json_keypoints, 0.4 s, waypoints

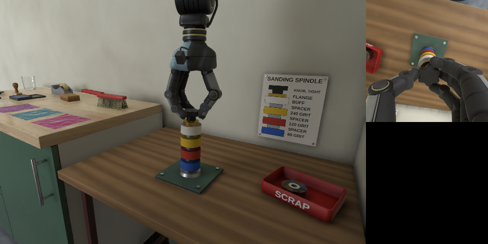R 773 -4 198, -1 0 -100, -35 94 0, 37, tips 0 -27 175, 30 14 174, 0 34 179, -30 15 174. Base. Camera 343 -402 335, 67 68 -28, 71 -70 0
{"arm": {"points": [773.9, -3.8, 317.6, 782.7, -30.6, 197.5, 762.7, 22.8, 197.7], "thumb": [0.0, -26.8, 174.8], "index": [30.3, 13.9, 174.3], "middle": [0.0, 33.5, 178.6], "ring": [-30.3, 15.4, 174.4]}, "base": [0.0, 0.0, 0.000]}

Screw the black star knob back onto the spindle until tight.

{"arm": {"points": [771.6, -1.4, 317.5, 763.8, -21.6, 197.6, 778.5, 18.2, 197.4], "thumb": [0.0, -16.3, 172.0], "index": [30.3, 17.4, 176.1], "middle": [0.0, 18.4, 175.7], "ring": [-30.3, 18.5, 175.9]}, "base": [-0.2, 0.0, 0.000]}
